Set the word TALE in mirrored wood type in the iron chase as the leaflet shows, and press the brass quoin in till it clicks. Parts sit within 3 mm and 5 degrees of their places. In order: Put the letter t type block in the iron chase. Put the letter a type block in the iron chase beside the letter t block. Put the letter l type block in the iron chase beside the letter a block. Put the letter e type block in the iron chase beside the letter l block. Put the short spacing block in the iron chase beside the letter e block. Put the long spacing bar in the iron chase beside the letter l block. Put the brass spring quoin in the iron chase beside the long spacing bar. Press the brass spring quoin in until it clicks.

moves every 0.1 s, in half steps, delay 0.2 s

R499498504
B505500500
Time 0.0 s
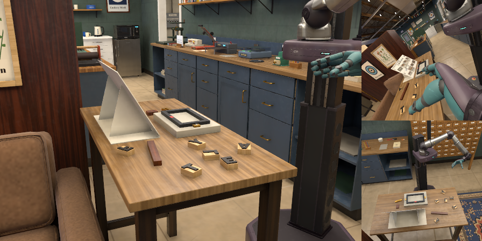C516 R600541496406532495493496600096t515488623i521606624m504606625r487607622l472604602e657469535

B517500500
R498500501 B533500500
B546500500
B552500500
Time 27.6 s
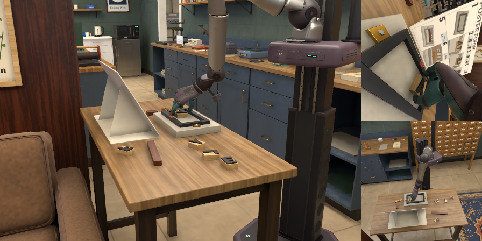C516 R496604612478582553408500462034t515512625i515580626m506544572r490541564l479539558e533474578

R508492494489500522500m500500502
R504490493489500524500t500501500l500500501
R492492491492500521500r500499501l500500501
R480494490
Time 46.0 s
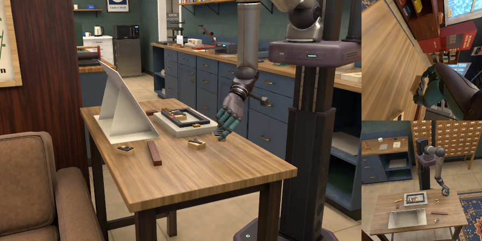C516 R527595523440580501497499400031t515514624i514576626m506544567r490541559l479540554e552463546

R445488663499582502500t500502500i501497500m500500503r500500502l501499502e474494545
R445492663501582502500r500500502e475496543
R443496665502584501500m500500502
R443502665502582501500l500500501
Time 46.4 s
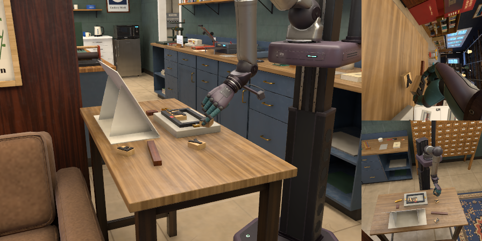C516 R518592550446580527454500411032t515514625i515576626m506544571r490541562l479539557e548462553

R445506657500578500500i500498499r500500501
R451510644500570500500l500500501
R460512622500558500500m500500501
R468516595502542501500t500504500i500497500
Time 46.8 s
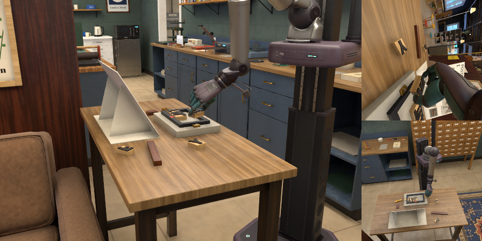C516 R510592577464580548420500440032t515513625i515576626m506544572r490541564l479539558e544462560

R479516565502528501500t501509499i501492499m500500499r500500499l500500499
R487514536t501513498i501488498m500500497r500500497l500500497
R495510517t501512498l501501497
Rt501508499i501491499m500500497r500500497
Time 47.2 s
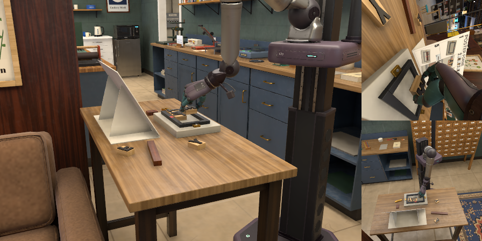C516 R505595593477579556408500461030t515515624i515576625m506544571r490541563l479539557e541465564

Rt501506500i501493500m500500497r500500497l501501498
Rt500504500i500495500m500500497r500501498l500501498
Rt500504500i500496500l500500499
Rt500503500m500500501r500500501l500500501
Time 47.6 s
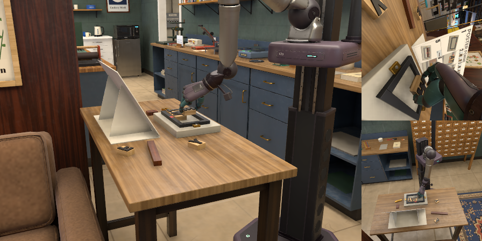C516 R504596593477579557407500462031t515514624i515576626m506544568r490541560l479540554e541466564

Ri501497500m500500502r500500502l500499502
Rt500503500m500500503r500500503l500499502
Rt500503500i500498500m500500503l500499502
Ri500498499r500499502l500500502
Rm500500502
